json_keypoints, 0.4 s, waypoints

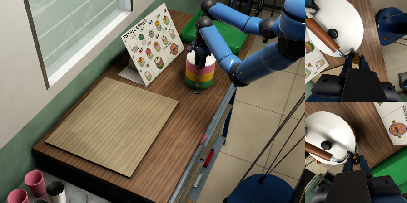R 662 -140 1035, 0 0 -100, 96 -28 0, 25. L 567 13 1034, 0 0 -100, -96 27 0, 24. Base. Camera -257 1217 2122, 50 -53 -68, -72 -69 0
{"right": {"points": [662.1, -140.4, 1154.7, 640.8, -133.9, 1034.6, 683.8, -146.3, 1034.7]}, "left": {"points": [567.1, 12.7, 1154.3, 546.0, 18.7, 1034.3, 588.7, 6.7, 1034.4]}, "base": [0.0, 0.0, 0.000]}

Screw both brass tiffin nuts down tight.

{"right": {"points": [663.1, -139.7, 1154.5, 634.0, -133.4, 1034.5, 692.5, -145.4, 1034.5]}, "left": {"points": [568.9, 12.6, 1155.2, 539.9, 18.4, 1035.1, 598.2, 6.8, 1035.2]}, "base": [0.0, -0.1, 0.000]}
